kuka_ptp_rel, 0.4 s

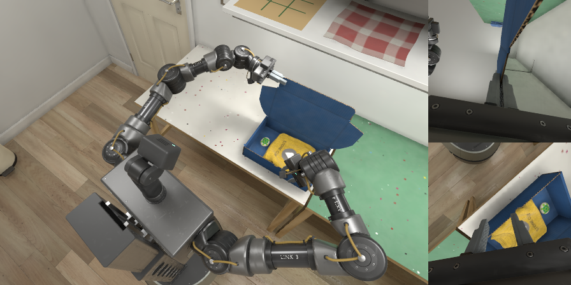R joints 132 50 -109 117 -71 33 1, 463 -268 171, 7 29 -95, 30 91 30, 40. L joints 101 16 -83 56 -19 43 -96, 711 -40 345, 13 -99 -10, 99 12 9, 3. Torso joints 534. Base. Camera -6 -312 1060, 37 35 -86, 67 -74 -1

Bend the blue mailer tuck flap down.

R: PTP_REL {A1 -0.04, A2 -0.03, A3 -0.03, A4 -0.08, A5 0.00, A6 0.00, A7 -0.06}
L: PTP_REL {A1 0.18, A2 2.35, A3 -2.02, A4 6.10, A5 3.86, A6 -4.58, A7 -7.75}
L: GRIP(4.2)
